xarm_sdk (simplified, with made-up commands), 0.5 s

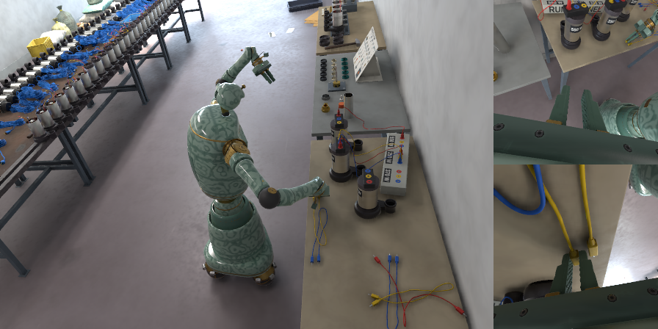R 459 -336 21, 22 53 -82, -92 38 0, 12. L 450 338 387, 37 -59 -72, -84 -54 1, 19. Base. Camera -34 -1740 1428, 9 79 -61, 96 -23 -17
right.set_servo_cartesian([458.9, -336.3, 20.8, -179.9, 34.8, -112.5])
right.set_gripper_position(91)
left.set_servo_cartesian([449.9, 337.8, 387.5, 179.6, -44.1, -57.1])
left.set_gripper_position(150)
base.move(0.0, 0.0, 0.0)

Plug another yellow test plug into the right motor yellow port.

right.set_servo_cartesian([466.2, -291.5, 106.6, -180.1, 22.1, -97.9])
right.set_gripper_position(0)
left.set_servo_cartesian([450.0, 338.0, 387.6, 179.6, -44.2, -57.1])
